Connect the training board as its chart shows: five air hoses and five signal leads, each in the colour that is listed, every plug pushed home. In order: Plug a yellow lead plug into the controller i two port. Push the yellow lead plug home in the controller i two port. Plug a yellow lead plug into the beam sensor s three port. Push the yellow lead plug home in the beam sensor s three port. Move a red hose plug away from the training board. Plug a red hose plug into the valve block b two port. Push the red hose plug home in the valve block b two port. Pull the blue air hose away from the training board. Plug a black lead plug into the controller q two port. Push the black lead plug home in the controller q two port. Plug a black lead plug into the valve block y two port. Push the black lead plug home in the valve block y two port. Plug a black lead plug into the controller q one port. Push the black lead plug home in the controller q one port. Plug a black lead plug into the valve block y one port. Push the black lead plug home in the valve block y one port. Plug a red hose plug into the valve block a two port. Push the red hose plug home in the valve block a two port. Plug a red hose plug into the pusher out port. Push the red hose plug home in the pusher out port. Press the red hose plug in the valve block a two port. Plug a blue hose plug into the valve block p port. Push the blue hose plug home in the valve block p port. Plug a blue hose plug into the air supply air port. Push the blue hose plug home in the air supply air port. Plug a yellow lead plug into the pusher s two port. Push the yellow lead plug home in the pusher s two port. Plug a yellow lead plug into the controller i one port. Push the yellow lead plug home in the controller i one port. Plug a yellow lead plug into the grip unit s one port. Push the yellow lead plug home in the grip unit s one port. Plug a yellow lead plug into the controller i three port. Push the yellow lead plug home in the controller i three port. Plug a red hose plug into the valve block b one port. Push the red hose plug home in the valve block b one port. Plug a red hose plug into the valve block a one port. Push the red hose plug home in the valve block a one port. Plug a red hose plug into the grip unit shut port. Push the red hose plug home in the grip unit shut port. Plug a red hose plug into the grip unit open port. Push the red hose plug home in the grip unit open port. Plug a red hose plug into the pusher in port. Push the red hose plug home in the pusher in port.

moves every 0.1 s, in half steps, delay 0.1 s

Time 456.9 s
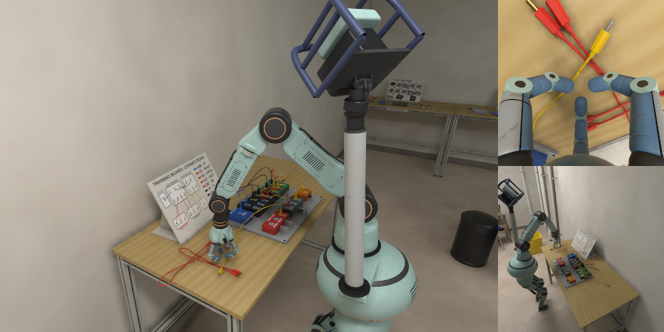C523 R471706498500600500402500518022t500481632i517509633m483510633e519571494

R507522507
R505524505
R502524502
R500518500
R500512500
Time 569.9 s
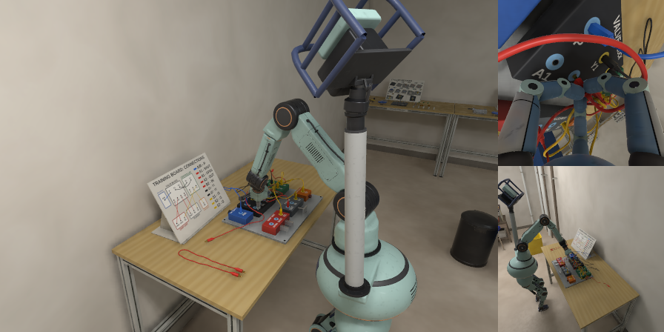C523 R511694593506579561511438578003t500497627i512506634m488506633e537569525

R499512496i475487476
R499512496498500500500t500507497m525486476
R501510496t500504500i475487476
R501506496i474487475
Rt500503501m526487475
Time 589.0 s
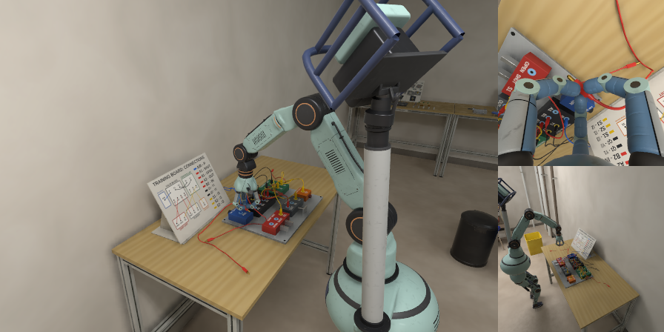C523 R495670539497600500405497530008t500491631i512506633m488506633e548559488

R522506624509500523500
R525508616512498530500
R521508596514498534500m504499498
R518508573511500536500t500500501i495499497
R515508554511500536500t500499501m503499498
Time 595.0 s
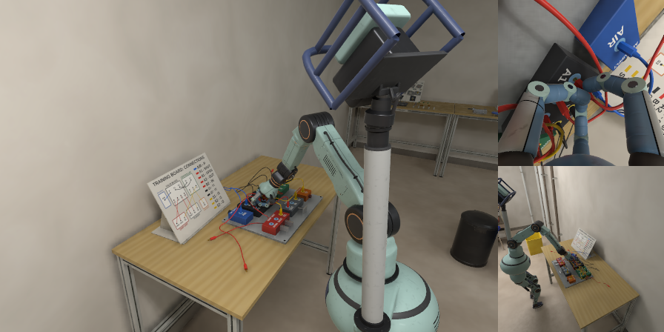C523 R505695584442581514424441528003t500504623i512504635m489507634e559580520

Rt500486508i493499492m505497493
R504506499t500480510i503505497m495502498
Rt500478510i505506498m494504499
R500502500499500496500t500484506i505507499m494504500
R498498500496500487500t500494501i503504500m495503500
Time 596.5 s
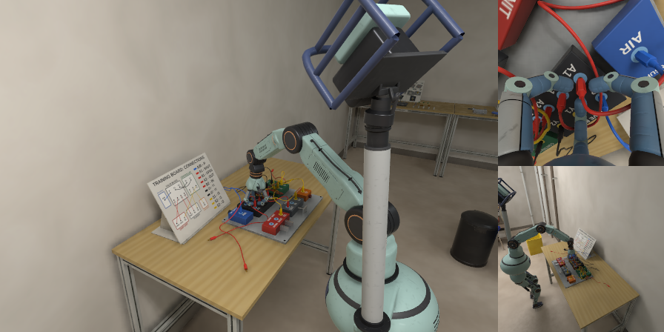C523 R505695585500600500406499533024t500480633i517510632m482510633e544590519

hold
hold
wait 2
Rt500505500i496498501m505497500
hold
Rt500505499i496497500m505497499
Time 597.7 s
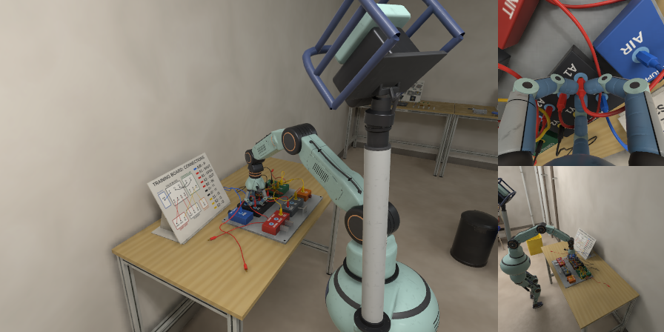C523 R505695585500600500406500533009t500488633i511507634m490506633e544591519

R500502498m512493490
R500504498t500507495i490494492m510494492
R500510498t500506496i491494494m509495494
R500518498
R500522498t500507496i490493493m510494493
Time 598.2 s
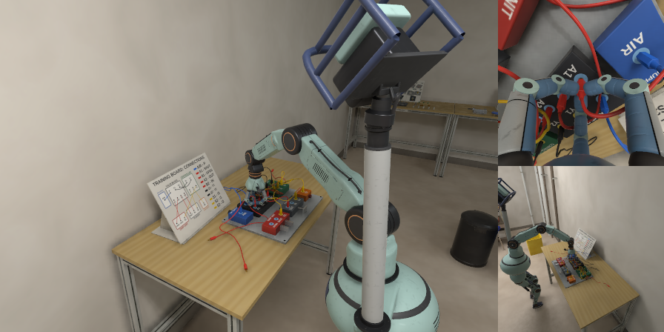C523 R505696584500600501406500533006t500489632i510507632m491505632e544591519

R500526498498500500500t500508495i489493492m512494492
R500528498t500509495i487492491m513493491
Rt500510494i486491490m514493490
R500514498i486491490
R500508498t500511494i485491489m515492489
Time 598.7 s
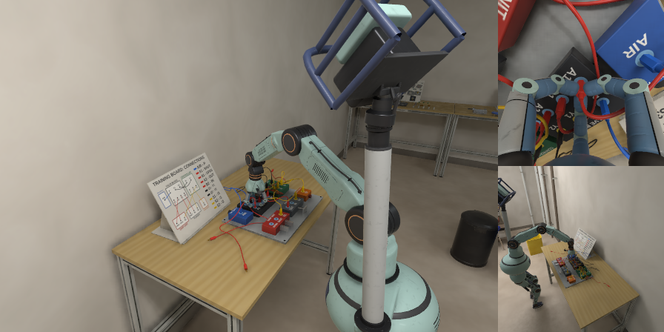C523 R505698584500600501406499533006t500488631i510506631m491504631e544592520

R500502498
R500498498
R500498498t500510493i486491489
Rt500508495i489492492m512494491
Rt500506496i492494494m509495494
Rt500505497i492495495
hold
Rt500504497i494495495m507497495
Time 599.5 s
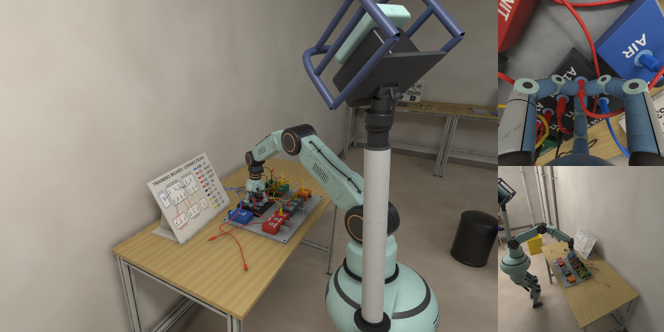C523 R505697584500600500406500533006t500488632i510507632m491505632e544591520

Rt500499499i500499498m501500498
Rt500493501i506502500m494504500
Rt500491501i508504500m492506500
Ri508504501m492506501
R498500500i505502501m494504501
Ri502501500m498501500
hold
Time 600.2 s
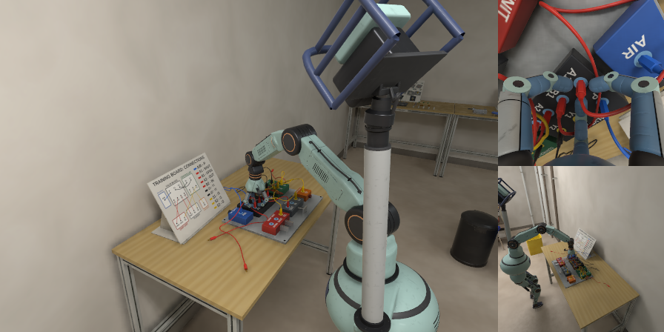C523 R505697584500600500406500533026t500479633i518510633m482511633e544591519

hold
R500500500500498500500
R500496500500496500500
R500488500500494500500
R500480500500492500500
R500470500500492500500
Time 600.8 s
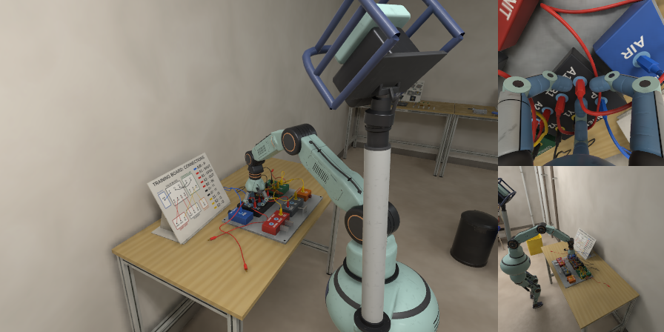C523 R505696584500600500404500529026t500479633i518510632m482511632e544590519

R500456502500494500500
R500442502500496500500
R502434500
R502432500
R500446500
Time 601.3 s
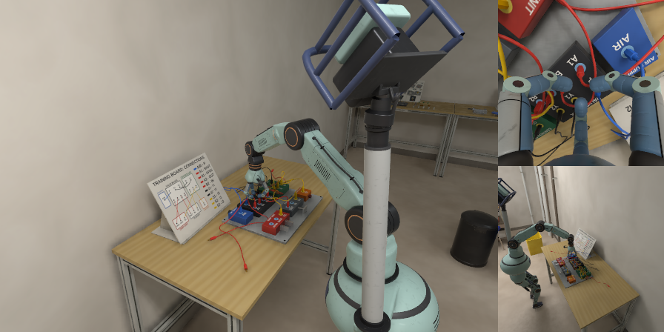C523 R505683584500600500403500525026t500479633i518510632m482511632e546584516

R500476500
hold
hold
R500500500
R499500494496506499500t500503498i498499499m502499499
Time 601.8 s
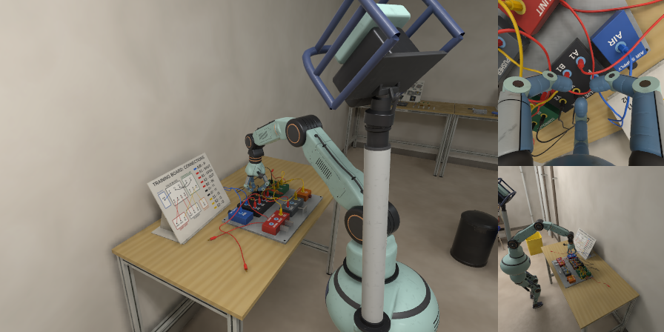C523 R505676584500600500403500525026t500479633i518510632m482511632e547582515

R496500483490520497500t500505498i495497498m505497498
R493500459484532496500t500502499i499499499m501499499
R490500426479542493500t500503499i496498498m504498498
R486500397477544491500t500498501i501501501m499501501
R483500385479540491500i501501502
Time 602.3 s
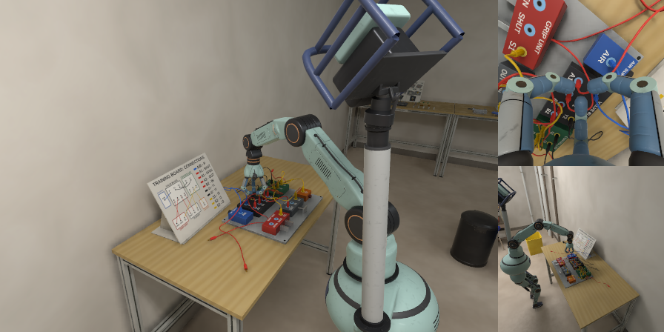C523 R503676572502599487413508549018t500483631i515508630m485509631e546581513

R483500375479538489500m498501502
R485500375480536487500
R484502377482534487500
R484504377482532487500
R483512375482532485500
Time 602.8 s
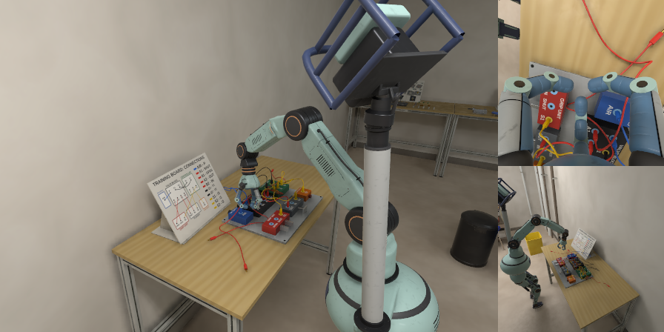C523 R498676535505594468439529574022t500481632i516509633m484510633e543570500

R482524377482532483500
R483540383480534483500
R484554393480536481500
R487558414482532481500
R494554443486524484500
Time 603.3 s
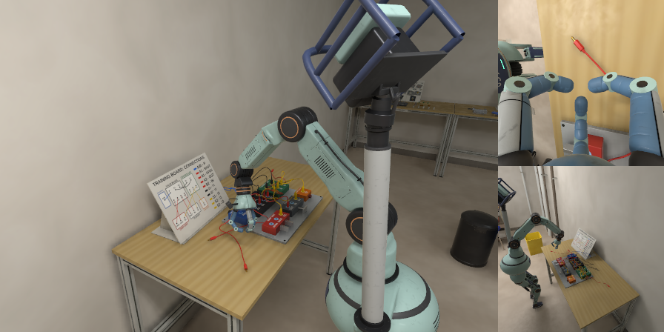C523 R494688505508587451470549582022t500481632i516509633m484510633e536572495

R496558467489520488500
R497578477490520487500
R498572486491516489500
R499536494
R500506498500502500500
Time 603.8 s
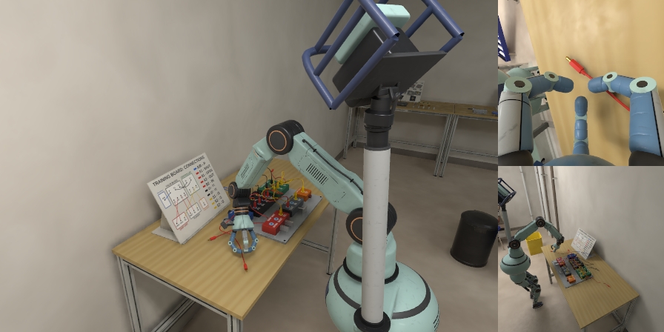C523 R493703499509582443488558581022t500481632i516509633m484510633e529582499

hold
hold
R500506486
R502512472
R503520464502498500500
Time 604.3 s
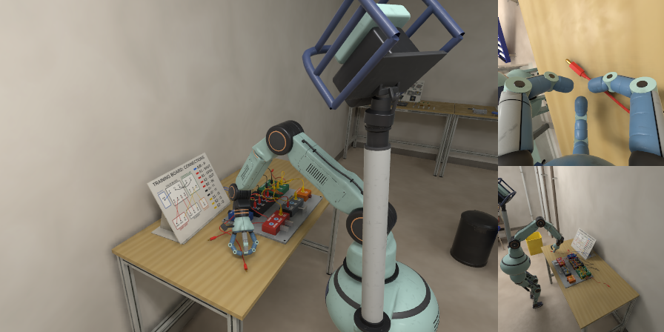C523 R494704497509582443488557581022t500481632i516509633m484510633e529583499

R503524466
R503520474502498500500
R502514488
R501516492
R501518490
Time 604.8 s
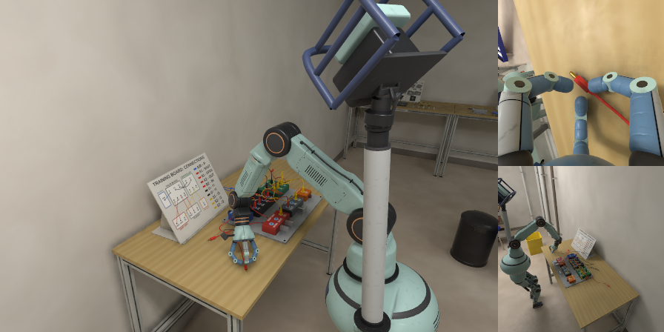C523 R494709490509583445487556582022t500481632i516509633m484510633e526583497

R501514492
hold
hold
R500504500t500505500i496498500m504498500
hold
Rt500505500i496498500m504498500
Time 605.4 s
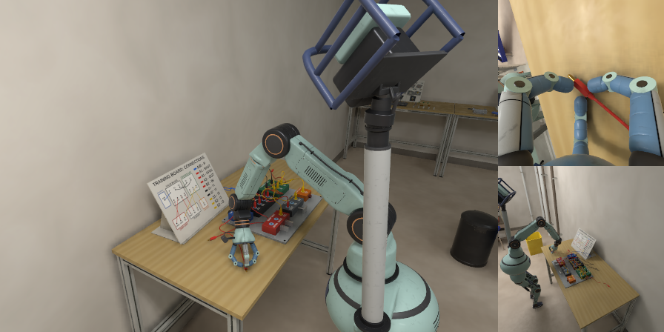C523 R494711489509583445486556582018t500483632i515508632m485508632e525585497

R500502500t500502500i498500500m502500500
Rt500501499i497499499m503499499
Rt500503498i494498497m506498497
Ri495498497m505498497
hold
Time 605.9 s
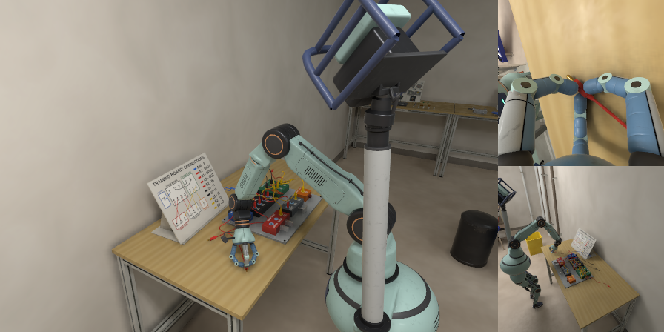C523 R494711489509583445487556582009t500488631i512505632m488505632e525585497

Ri495499497m505499497
Rt500501499i494498496m506498496
Ri493498496m507498496
R500502500
R500504500
hold
hold
R500504498
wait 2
R500498498t500500501i493500496m507500496
R500488498
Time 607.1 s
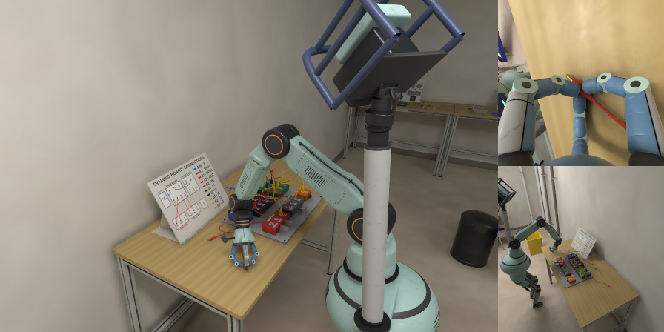C523 R494711489509583445486556582008t500489630i512504632m488504632e525585497

R500476500
R500464500i492499495
R500454500
R500448500m508499495
R500454500
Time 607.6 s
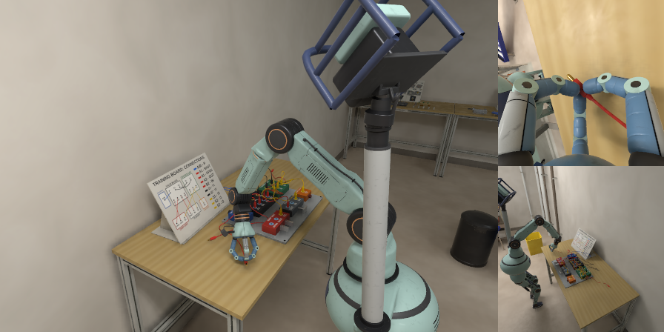C523 R494701489509583445486556582008t500489630i512505632m488505632e529578494

R500466500
R500482500
R498492500
hold
R500500500
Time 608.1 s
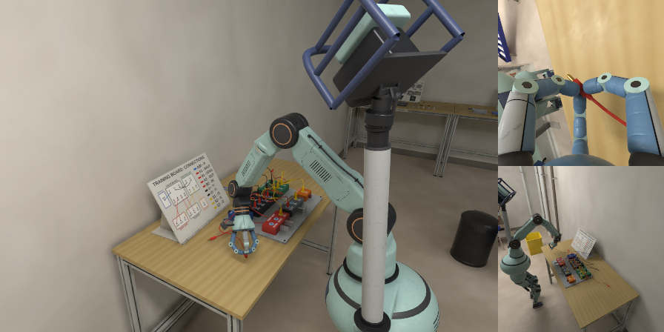C523 R494696489509583445487556582008t500489630i512505632m488505632e531575493

hold
R501496504504496503500t500502499i489498492m511498492
R503486510511490508500t500503498i487497491m513497491
R504476517520482515500
R505466525528474520500t500503499
R508462533530468520500t500501500
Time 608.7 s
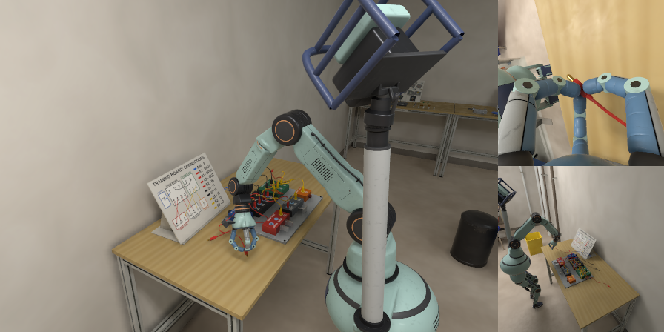C523 R495692492507589454474546585007t500491629i512505632m488505632e536567488

R513460542532462518500t500501501
R519464551534456517500t500500501
R524468562532454516500
R532472579530450518500i487498491m513498491
R538476590528446518500t500499502
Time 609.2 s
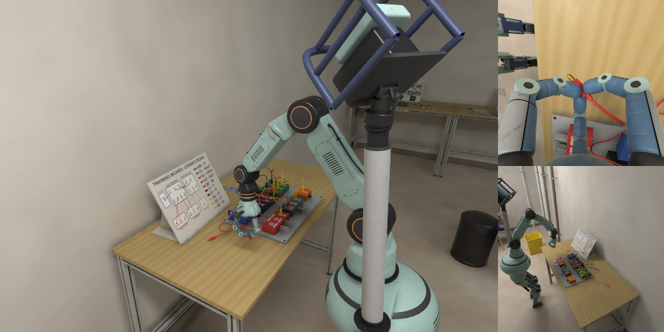C523 R499683507502599484436513576007t500491629i512505632m488505632e547556482

R542480590522448519500
R540486580515452520500i488498492m512498492
R536492565509458519500
R532494559505464521500
R533498553501468520500t500499501m512499492
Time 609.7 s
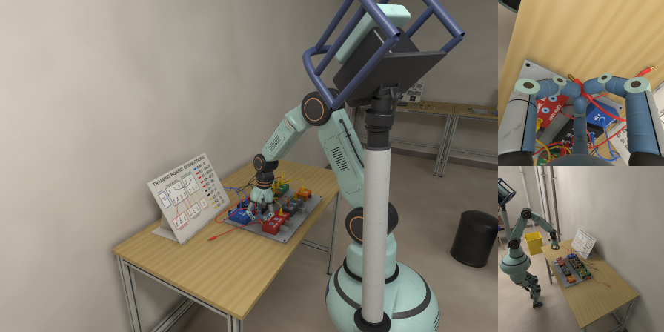C523 R509679527488599497411491544007t500491630i512505632m488505632e555553484

R534500549501468522500
R530502546503470525500i488499492
R528502544505472525500t500499502
R531504542504472527500i488498492
R533506543506472531500t500499501
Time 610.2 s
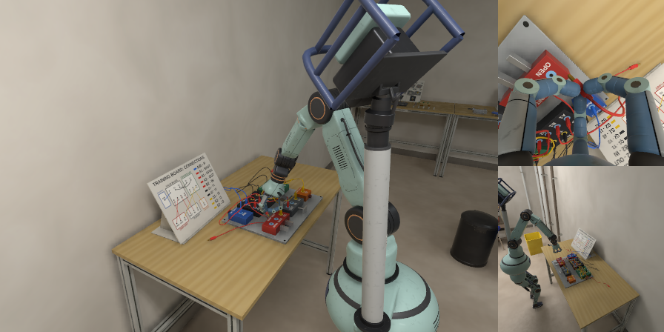C523 R516679540468595493406470517008t500490630i512505632m488505632e562555493

R533510543507472535500i488498492
R532512545507472539500
R532516545507476541500
R533520543508478543500
R528520532507484537500i487498491m513498491
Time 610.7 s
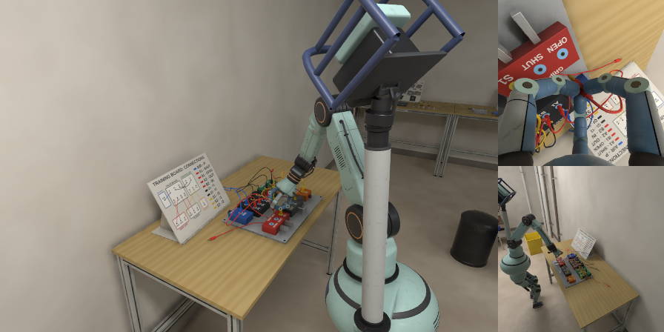C523 R524681552441580486420440493009t500489631i512505632m488505632e570563508

R517516521505492525500
R509520509502498518500
R505532505497498520500
R503534504496500518500
R503526504499500510500
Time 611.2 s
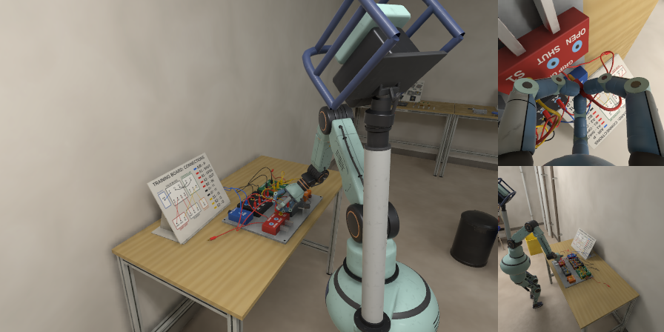C523 R529688557423562482440421486009t500489631i512505632m488505632e576577523

R502516500
hold
hold
hold
hold
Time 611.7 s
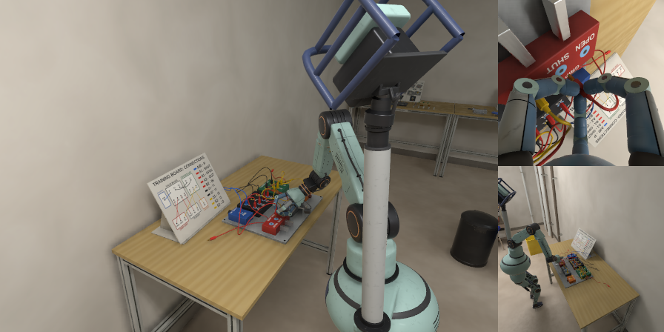C523 R529690558422559482442420486009t500489631i512505632m488505632e577578525

R502504502500500498500
R501506504501500494500
R502508502501500492500
R500508500501500494500t500505497i489495493m511495493
R500510500501500496500
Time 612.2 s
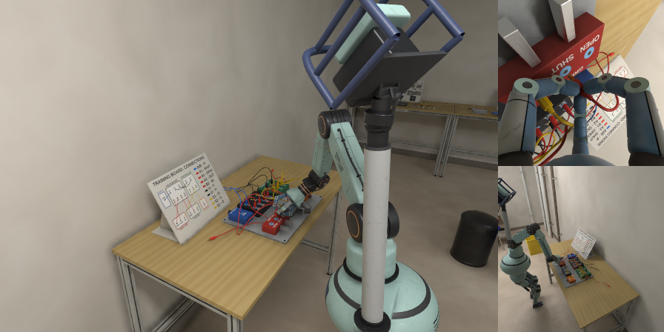C523 R529692558424563483439422485008t500489631i512505632m488505632e576578524

R500508500
R500508500
R500506500t500502500i490496494m510496494
R500504500
Rt500500501i491497494m509497494
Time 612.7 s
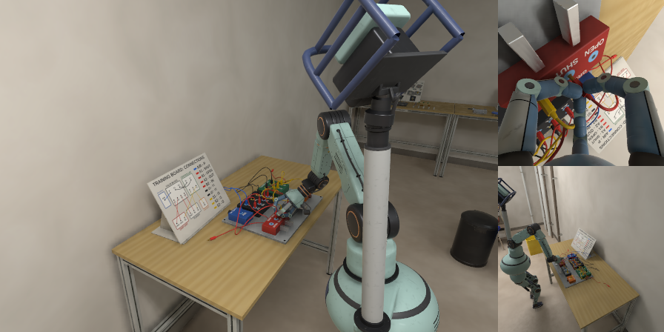C523 R529694558425564483438423485006t500493628i512505633m488505633e576579525

Rt500500501i492497495m508497495
Rt500499502i493498496m507498496
R500502500500500498500t500500501i492497495m508497495
R500502500504500486500t500505498i485493489m515493489
R500502500505500474500t500510493i478489480m522489480
R502500500507500467500t500512492i476488478m524488478
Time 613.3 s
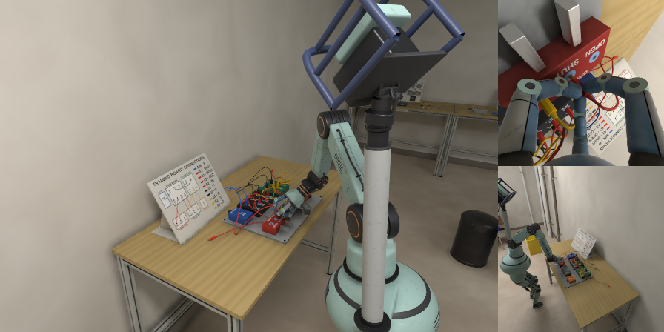C523 R529694558429569484433427484005t500494628i512505633m488505633e574576522

R502500500506500469500
R502506500505500480500t500507496i476487477
R504510501t500505499i475488477m525488477
R506512503t500503501
R506512503500500498500
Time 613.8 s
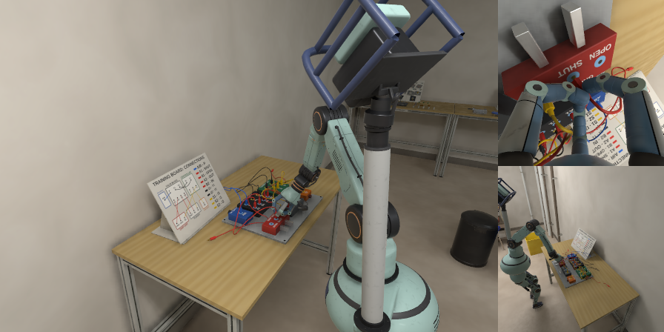C523 R529695558442580487422440481002t500503621i511504634m488504634e570573519

Rt500502502i474487476m526488476
R504510501i474486475
Rm527487475
Rt500502502
Rt500502501m527487475
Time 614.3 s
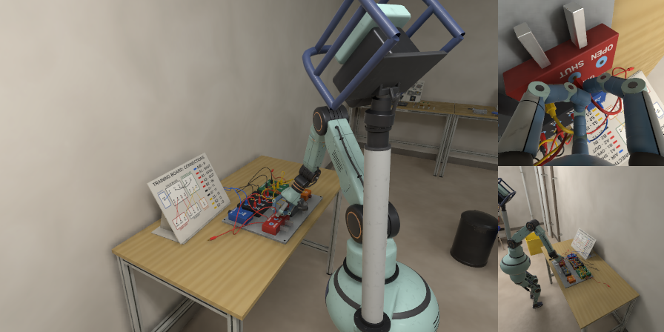C523 R529695558442580487422440481004t500505622i511505634m488504634e570573519

R504508501t500496504i480490482m520491482
Rt500485509i494497493m507499493
R504506501t500477511i504504498m496505498
R502504500t500478509i506505498m495506498
R500500500501500494500t500485505i506505499m494506499
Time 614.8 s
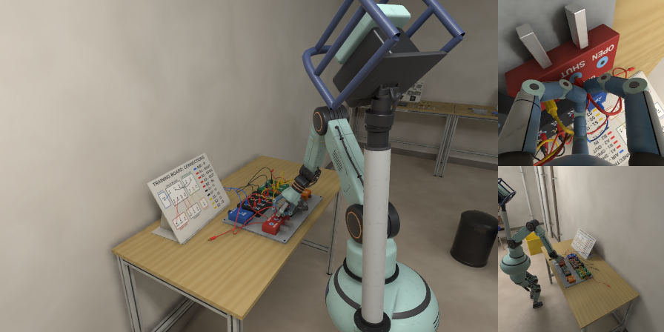C523 R530696559442581487422441481011t500488630i513507633m487506632e570573519

R498496500504500486500t500495501i504502500m496503500
R496498497505500474500i501500500m499500500
R494498497507500465500m500499501
R494498499510500459500t500501500
R494498499510498457500
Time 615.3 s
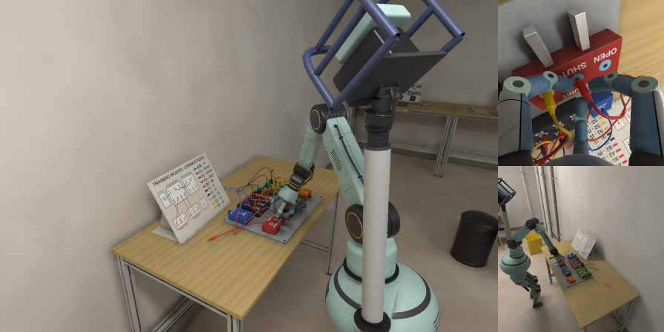C523 R530696558457590490413456479024t500480633i517510632m483510632e566569514

R494498499510498457500
R494498499510500459500
R494498501509500465500
R496498501508500473500
R500500500504500484500
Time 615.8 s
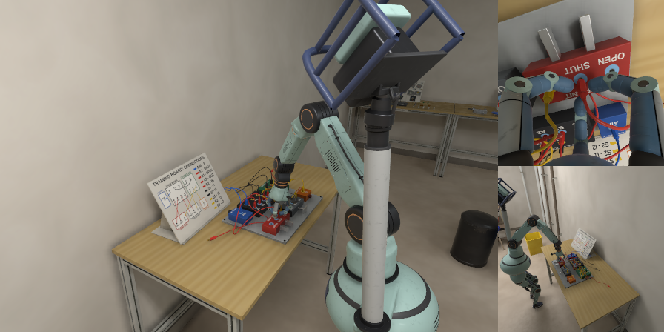C523 R529695558495600498403495476023t500481633i517509632m483509633e555567507

hold
hold
hold
Rt500505500i496498501m505498500
hold
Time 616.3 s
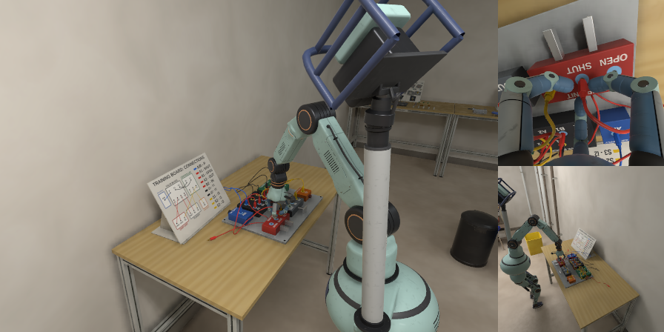C523 R529695558500600500403500476021t500482633i516509632m484509633e555568507

R500500500i496498500m505498500
Rt500504500i495498500m505497500
Rt500504500i495498500
Rt500504500i498499500
Rt500501498i495497496m505497496
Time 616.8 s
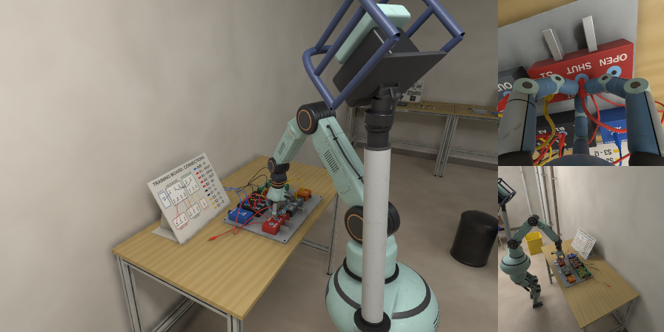C523 R529695558500600500403500476009t500489633i511506634m489506634e555568507

Rt500504496i491495492m510495492
Rt500506495i489494491m512494490
R500502498t500506495i489495491
R498506498t500507495i488494491m512494491
R498512498i487494491m512493490
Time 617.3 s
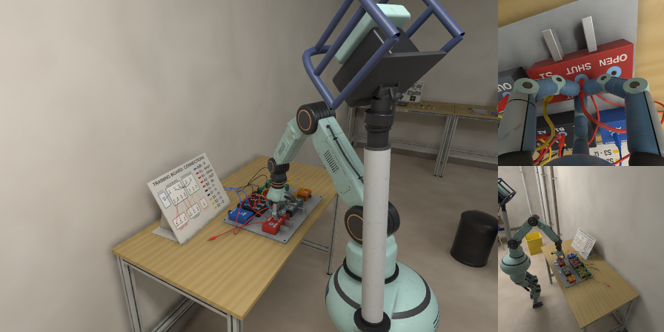C523 R529695558500600500403500476006t500489631i511505631m490505632e555568507

R500518500t500508495i486494490m513493490
R502522500t500508494i485493489m514492489
R502526498t500509494i484493488m515492488
R500524498t500510493i483492487m517491486
Rt500511493i483491486
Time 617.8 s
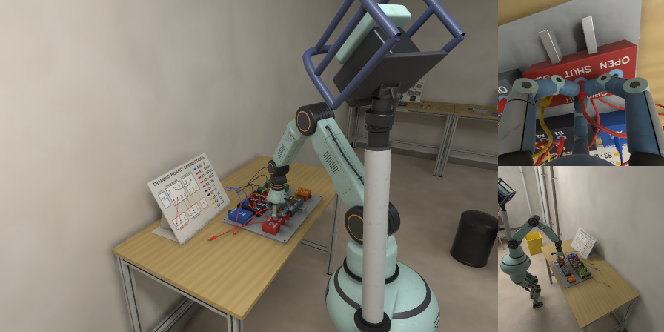C523 R529698558499600500403499476007t500489630i511505630m490505631e554569508

R500508500t500512492i481491485m519490485
R500502500i481490485m519490484
R500498500
R500494500
Ri482491485m518490485
Rt500511492i483492485m517491485
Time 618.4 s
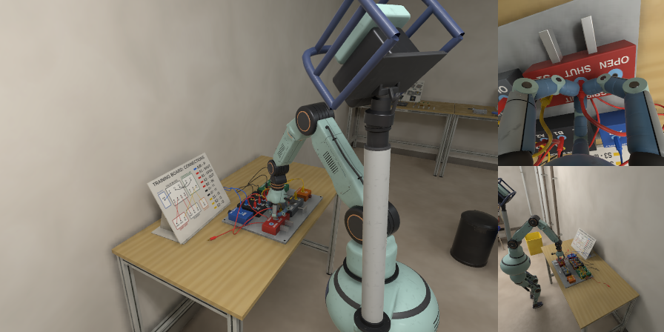C523 R529697558500600499403500476006t500489631i511505632m490505632e554569507

Rt500510492i484492486m516492486
Rt500509493i485493487m515492487
Rt500509494i486493488m515492488
Rt500508494m514493488
R500496500i486494489m514493489
R502494500
Ri487494489m513493489
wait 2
R500496500t500504497i493497495m507496495
Rt500499500i499500500m501500500
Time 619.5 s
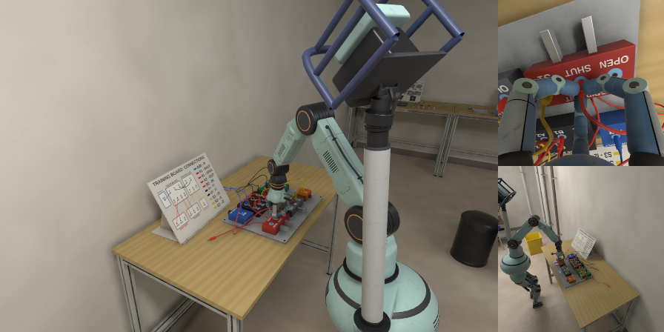C523 R529697558500600499403499476006t500489631i511505632m490505632e554569507

Rt500498500i502501500m498501500
R500498498t500496500i503502500m496502500
Rt500492500i506504499m493504499
Rt500493501i506504500m493505500
Rm495503500
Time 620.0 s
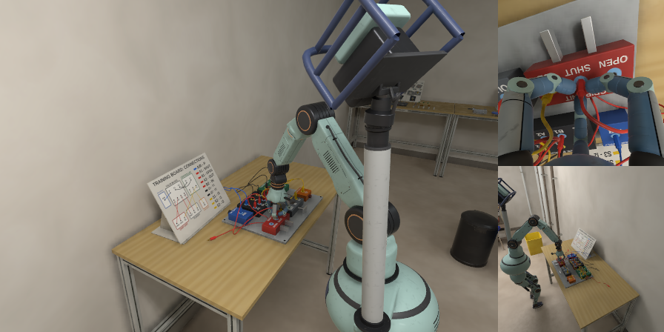C523 R529697558500600500403500476018t500482631i515508632m485508632e554568507

Ri502502501m498502501
hold
R500498500
R500494500
R500490500
R500480500
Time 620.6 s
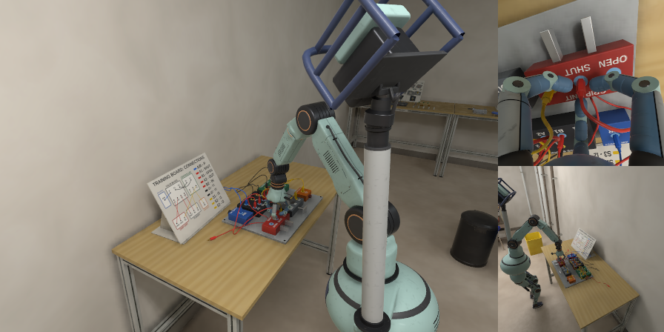C523 R529696558500600500403500476025t500479632i518510633m482511633e555568506

R500470500
R500456500
R500442502
R500434500
R500432500
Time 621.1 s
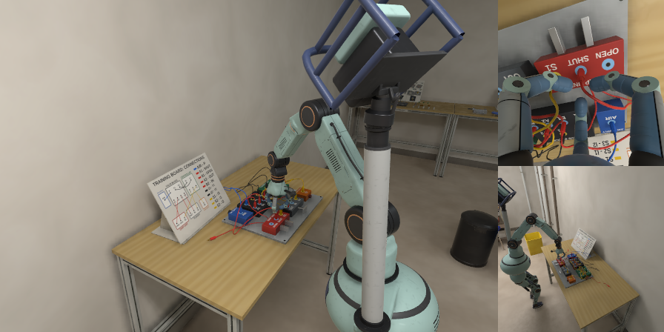C523 R529686558500600500403500476025t500479632i518510633m482511633e557563502

R498446500
R498474500
hold
hold
hold
